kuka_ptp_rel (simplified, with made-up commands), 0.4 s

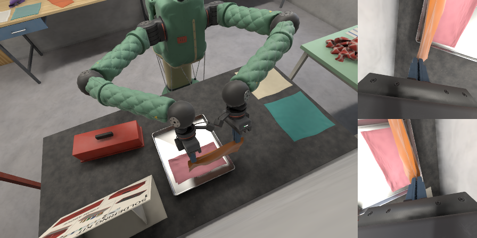R joints 101 48 -88 87 81 -82 -50, 948 -332 176, 40 0 -92, 92 0 40, 2. L joints 107 9 -96 73 85 -81 -26, 945 -136 175, 40 0 -92, -92 0 -40, 2. Torso joints 450. Base. Camera 1146 -420 805, -52 14 -84, 38 92 -8

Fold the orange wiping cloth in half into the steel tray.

R: PTP_REL {A1 -1.04, A2 2.99, A3 0.47, A4 -0.78, A5 -2.72, A6 4.91, A7 -3.11}
R: GRIP(2.4)
L: PTP_REL {A1 -0.08, A2 -4.70, A3 -1.23, A4 -4.15, A5 -3.62, A6 2.85, A7 1.64}
L: GRIP(2.9)
